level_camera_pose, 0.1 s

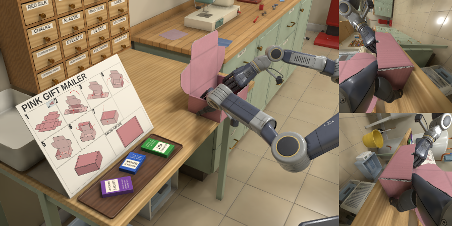R 262 733 1329, -53 75 41, -61 0 -79, 8, tips 18 35 124, 21 57 124, 4 58 124, -12 58 121, -27 60 109. L 134 733 1165, -55 72 42, -60 1 -80, 37, tips 15 -20 125, 21 -72 126, 4 -73 126, -12 -70 122, -29 -72 111. Base. Camera 1554, 0 54 84, 100 0 0
R565683582447575541439500421008t500500500i500500500m500500500r500500500l500500500 L533683541445572542440501420037t500500500i500500500m500500500r500500500l500500500 B500500500

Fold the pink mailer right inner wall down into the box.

R565680583444572541440500420014t499497500i500504500m500505500r500505500l500505500 L533684541444571543439501421062t500513499i500485499m500488499r500489500l501488499
